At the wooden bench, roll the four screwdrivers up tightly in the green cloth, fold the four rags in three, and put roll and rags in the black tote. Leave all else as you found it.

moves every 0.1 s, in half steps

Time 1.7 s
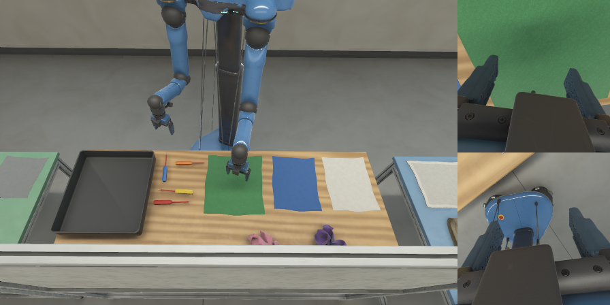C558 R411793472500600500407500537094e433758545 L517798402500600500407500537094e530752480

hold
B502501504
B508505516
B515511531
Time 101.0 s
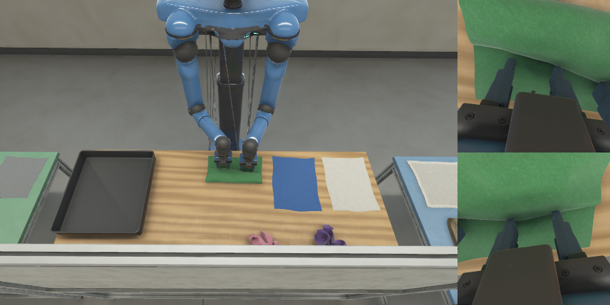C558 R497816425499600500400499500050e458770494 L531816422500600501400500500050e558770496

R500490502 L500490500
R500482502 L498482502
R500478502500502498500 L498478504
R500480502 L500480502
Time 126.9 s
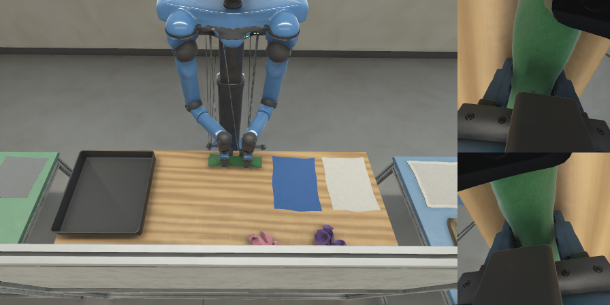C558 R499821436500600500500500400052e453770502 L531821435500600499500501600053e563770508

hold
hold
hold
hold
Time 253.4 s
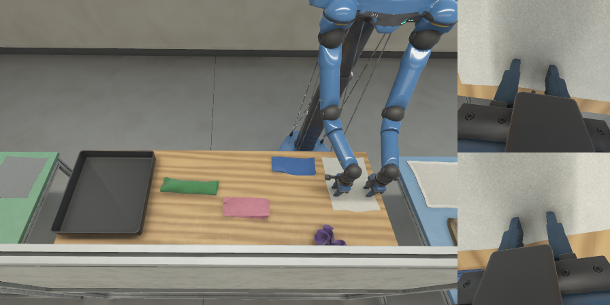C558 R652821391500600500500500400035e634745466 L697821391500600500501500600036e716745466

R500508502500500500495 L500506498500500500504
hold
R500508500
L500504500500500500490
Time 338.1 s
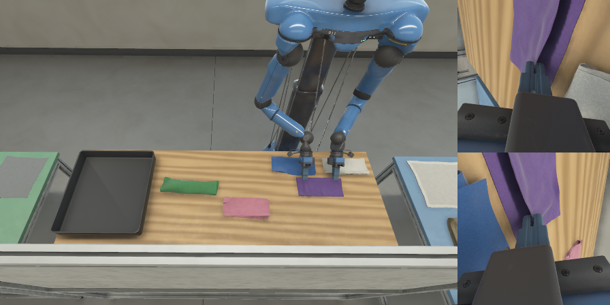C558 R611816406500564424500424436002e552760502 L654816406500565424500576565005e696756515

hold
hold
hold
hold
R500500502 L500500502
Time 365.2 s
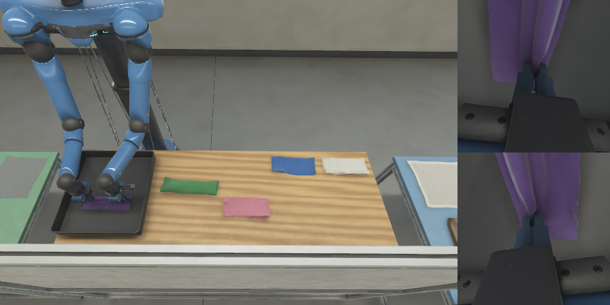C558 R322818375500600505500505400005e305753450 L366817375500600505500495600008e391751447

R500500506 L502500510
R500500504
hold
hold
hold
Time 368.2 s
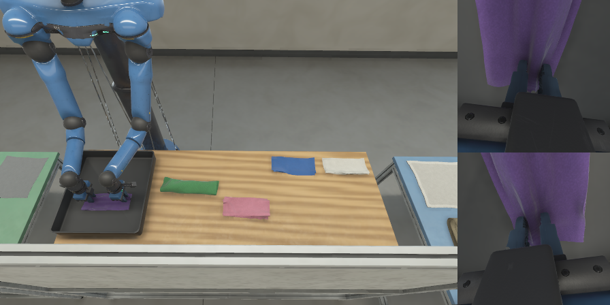C558 R322820376500600500500500400020e305755453 L366819376500600500501500600019e392753452

hold
R500502500 L500500500500500500500
R500504500
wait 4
L500502500
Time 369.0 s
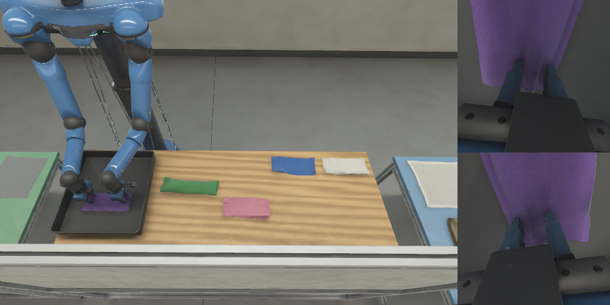C558 R322820376500600500500500400032e305755453 L366819376500600500500500600031e392753452

hold
L500500500
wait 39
R500502500500500500511 L500502500500500500511
hold
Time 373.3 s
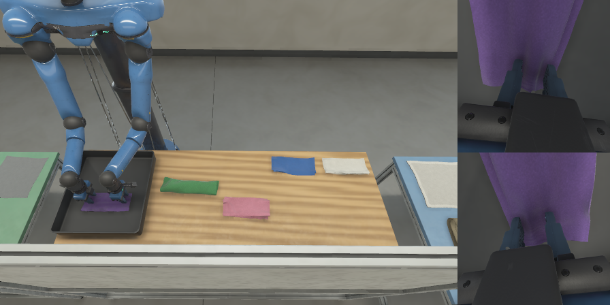C558 R322820376500600500500500400032e305755453 L366819376500600500500500600031e392753452

L500500500
hold
hold
hold
R498500500
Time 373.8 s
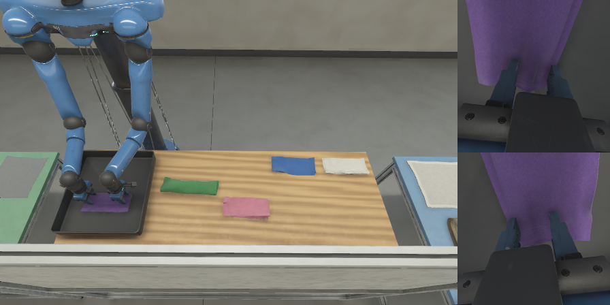C558 R322820376500600500500500400043e305755453 L366819376500600500500500600042e392753452

hold
R500502500
hold
hold
R500498500 L500496500
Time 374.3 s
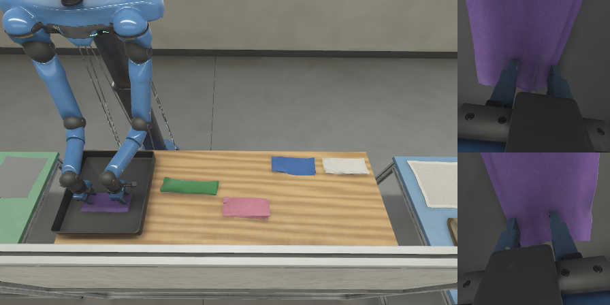C558 R322820376500600500500500400043e305755454 L366819376500600500500500600042e392753452

R500494500 L500492500
R500484500 L500484500
R500472502500498500497 L500472500
R500458506494498500500 L500460504494500500500
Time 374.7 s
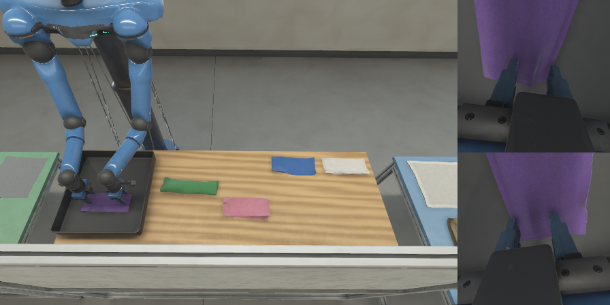C558 R322815376500600499501499400043e305755454 L366814376500600499500501600042e392753452

R502448512488500500500 L502452510488500498497
R504440522482500500500 L502442522484500498500
R504434534480500500500 L504434534480500500500
R504438542482500500500 L506440540480500500500
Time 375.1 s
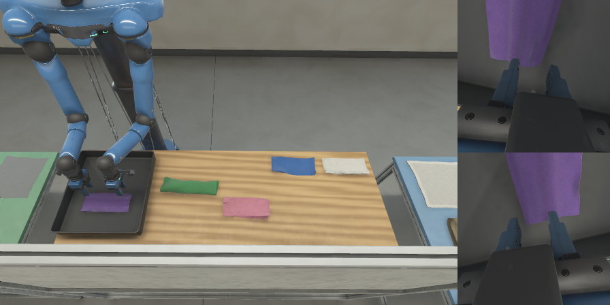C558 R323802381500599486501486401040e303759464 L367801382500599486500514599039e394757462

R506448544482500500500 L508450544482500500500
R508460548484500500500 L508460548486500500500
R508468554488500500500 L508466554488500500500
R508474562490500500500 L508472560488500500500
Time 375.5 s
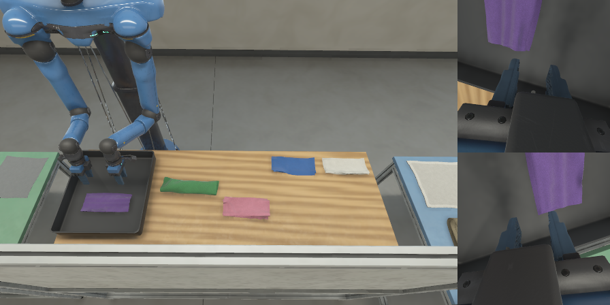C558 R324793393500597475500475403040e301762478 L368793393500597475500525597039e398761475

R508478566488500500500 L510478564488500500500
R506486554 L508486552492500500500
R504492534496500500500 L504494534496500500500
R502498514 L502500514
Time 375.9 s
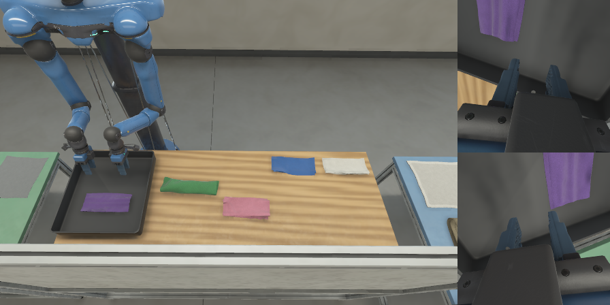C558 R325790403500595469500469405040e297763489 L370790403500595469500531595039e403762487

hold
L500500496
hold
hold
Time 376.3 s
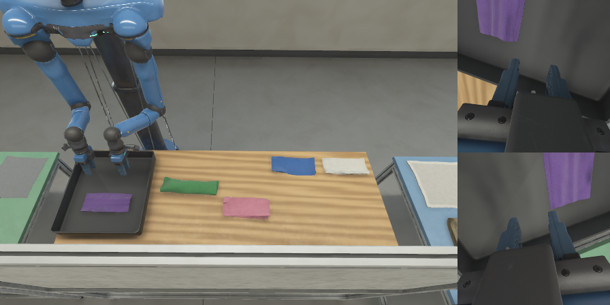C558 R325790403500595470500470405040e297763490 L370790402500595469500531595039e403763487

B500501500
B499504500
B499506500
B499509500
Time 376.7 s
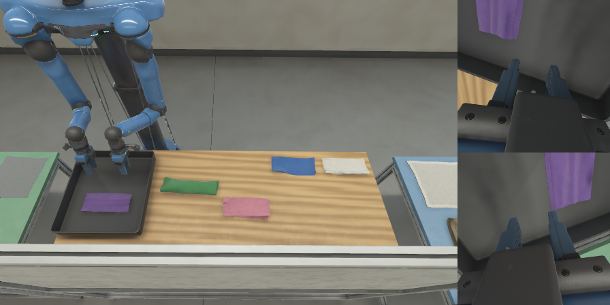C558 R327790403500595470500470405040e298763490 L372790403500595469500531595039e405762488

B499512500
B499514500
B499516500
B498519500
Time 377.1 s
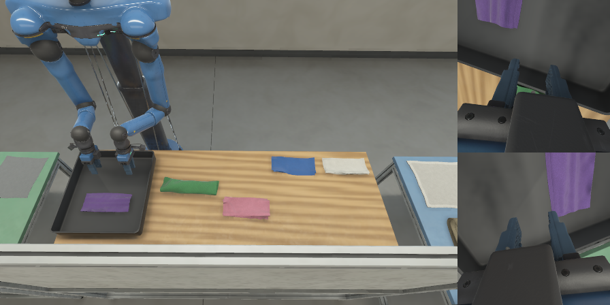C558 R334790404500595470501470405040e304763490 L378790403500595469500531595039e411762488

B498522499
B498524499
B498526500
B497528500
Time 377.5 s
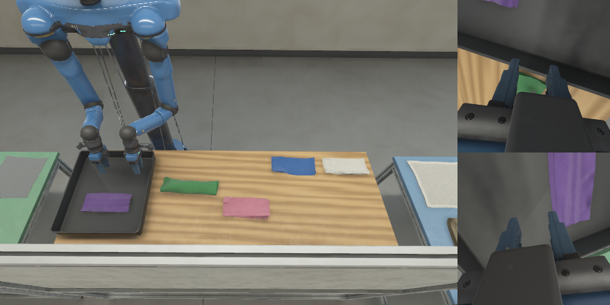C558 R345790405500595470500470405040e314763492 L389790404500595469500531595039e421762489

R502500500 B497530500
B497532500
B497535500
B497537499
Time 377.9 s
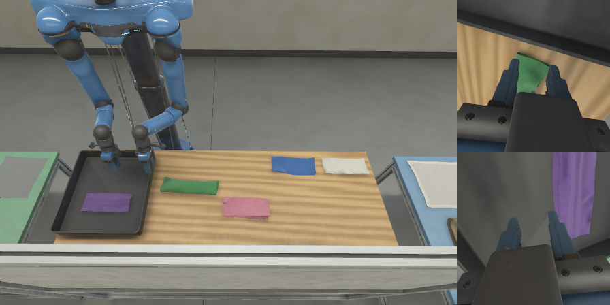C558 R359790406500595470500470405040e329763493 L404790406500595469500531595039e435762490

B497539499
B496541500
B496543500
B496545500
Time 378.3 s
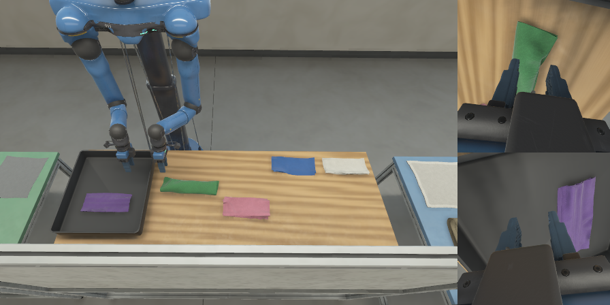C558 R378790408500595470500470405040e347763495 L422790407500595469501531595039e453763492

B496546499
B495548499
B495549499
B495551500
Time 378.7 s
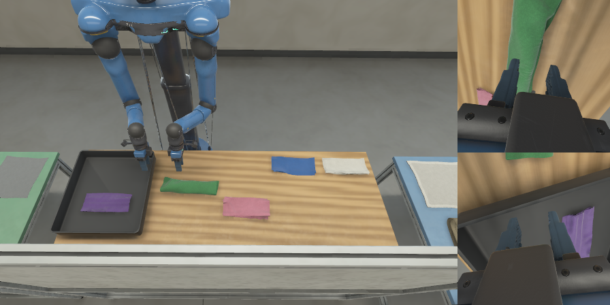C558 R399790410500595470500470405040e368763497 L443790409500595469501531595039e474763494

B496552500
B495554500
B495555499
B495556499
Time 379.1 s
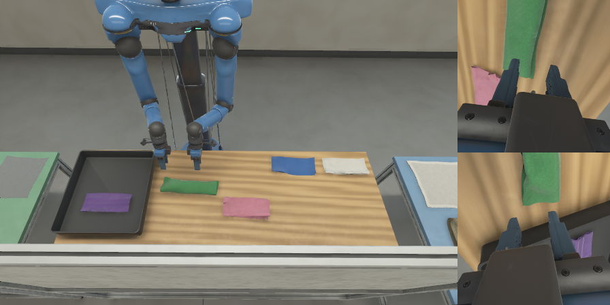C558 R423790412500595470500470405040e391763499 L467790411500595469501531595039e498763496

B495557499
B495558500
B495558500
B494559500
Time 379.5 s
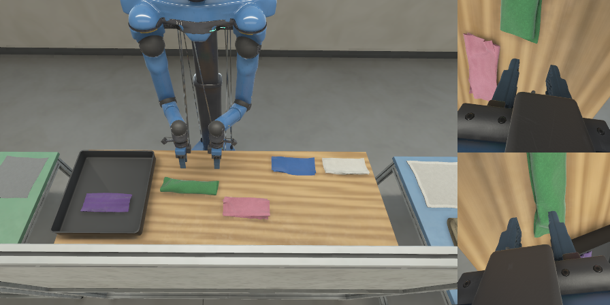C558 R448790414500595470500470405040e417763501 L493790413500595469501531595039e524762498

B494560499
B495561499
B495561499
B494561500
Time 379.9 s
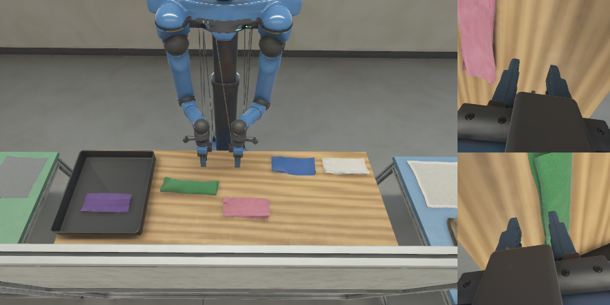C558 R475790416500595470500470405040e444763503 L519790416500595469501531595039e550762500

B494561500
B495561499
B495561499
B494561499
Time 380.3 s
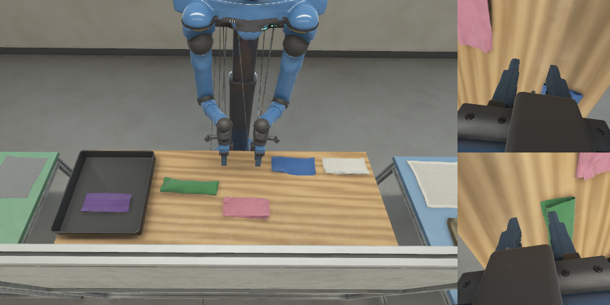C558 R502790419499595470499470405040e471763506 L546790418500595469501531595039e577762502

B494561500
B494560500
B495560500
L500500500 B495559499
